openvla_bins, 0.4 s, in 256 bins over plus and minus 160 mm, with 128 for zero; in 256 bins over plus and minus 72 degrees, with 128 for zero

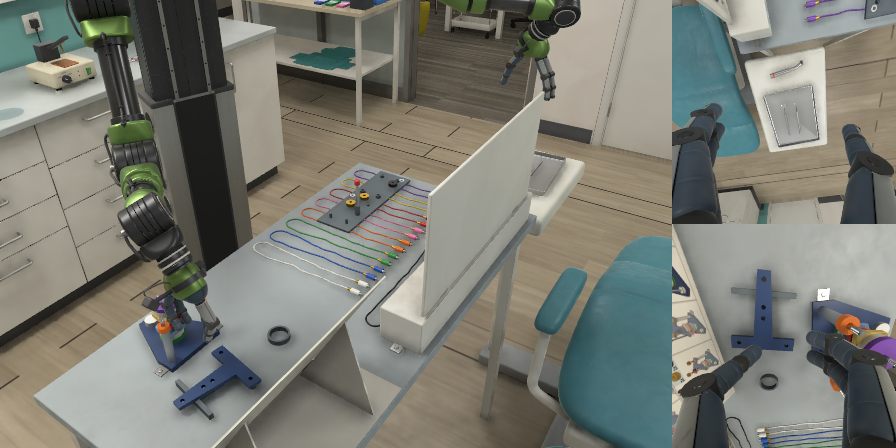R -269 198 1117, 1 82 58, -81 -33 48, 49, tips 0 -34 145, 12 32 146, -12 32 146. L 522 -377 1614, 2 83 56, -63 -42 65, 126, tips 0 75 145, 12 -74 147, -12 -74 147. Base. Camera 909, -3 -83 -55

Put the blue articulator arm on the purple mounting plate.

148 175 149 127 140 135 100 128 128 128 128 128 128 128 128 128 128 128 128 128 128 128 255 128 128 128 128 128 128 128 128 128 128 128 128
